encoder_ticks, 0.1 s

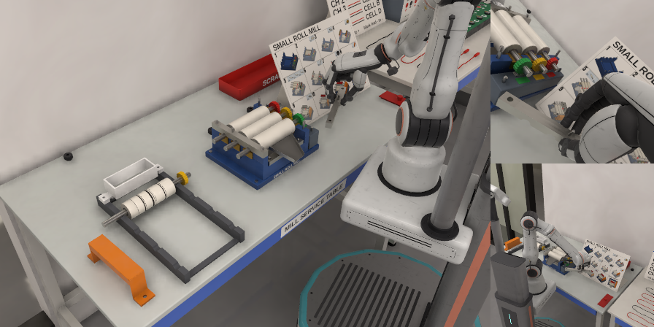R joints 65 -5 142 50 60 -140, 367 -234 910, 19 2 -98, 97 18 19, 14, tips 21 48 176, 34 84 178, 9 84 178, -14 59 80, -31 59 73. Torso joints 470. Base. Camera -81 1126 1762, 40 -67 -63, -86 -51 0
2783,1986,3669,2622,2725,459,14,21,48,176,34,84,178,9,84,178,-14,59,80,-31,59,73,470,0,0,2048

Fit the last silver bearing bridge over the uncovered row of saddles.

2743,1982,3637,2537,2807,458,0,24,76,165,31,69,173,8,70,172,-14,60,79,-30,59,72,470,0,0,2048
